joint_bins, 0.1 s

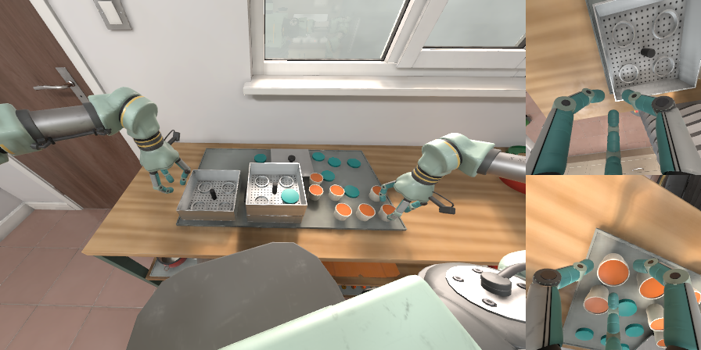R joints 51 99 -68 114 -117 86 105, 289 -540 790, 0 0 -100, 41 91 0, 65, tips 0 -41 146, 35 20 146, -35 20 147. L joints 104 30 -106 94 -108 97 -57, 525 142 879, 0 0 -100, 1 -100 0, 30, tips 0 23 147, 20 -12 147, -20 -11 146. Torso joints 260. Base. Camera 101 -24 1296, 66 -19 -73, -28 -96 0

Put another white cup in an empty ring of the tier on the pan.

127 127 127 127 128 125 129 101 128 131 128 125 126 128 130 127 128 128 128 128 128 128 128 128 55 128 128 128 128 128 128 128 128 128 128 128 128 128
